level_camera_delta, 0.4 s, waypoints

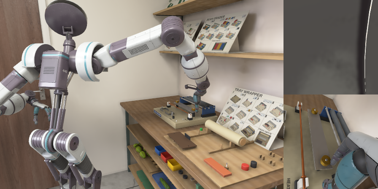R 390 461 1409, 0 100 0, 23 0 97, 24, tips 21 29 153, 22 92 155, 9 55 93. L -773 553 1471, 17 89 -43, -98 19 2, 93, tips 21 -1 153, 30 -115 154, 6 -115 154. Base. Camera 1397, -1 24 97, 100 2 0

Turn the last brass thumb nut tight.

R467500488500500500496t500500500i502491498m500499500 L499500500500500500499t500500500i500500500m500500500 B500500500
